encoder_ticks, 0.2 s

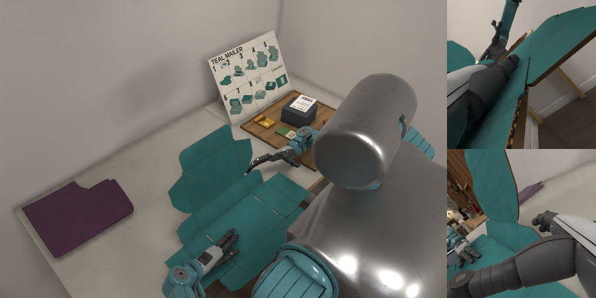R joints 33 38 -28 44 125 -89 -31, 421 -268 869, -51 82 -27, 86 52 -3, 96, tips 74 -30 98, 26 135 104, 4 144 109. L joints 13 26 -31 87 89 -55 -82, 368 74 766, 6 -42 -91, -12 90 -42, 30, tips 55 -104 74, 27 -144 96, 4 -154 102. Torso joints 343. Base. Camera -54 513 1818, 50 -54 -67, -73 -68 0
2429,2476,1735,2548,3466,1031,1691,96,74,-30,98,26,135,104,4,144,109,2191,2349,1691,3043,3061,1420,1114,30,55,-104,74,27,-144,96,4,-154,102,343,0,0,2048

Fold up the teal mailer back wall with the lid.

2540,2385,1673,2418,3397,962,1637,96,74,-30,98,26,140,100,4,147,107,2205,2353,1658,3041,2999,1419,1155,15,55,-104,74,25,-132,108,13,-131,121,342,0,0,2048
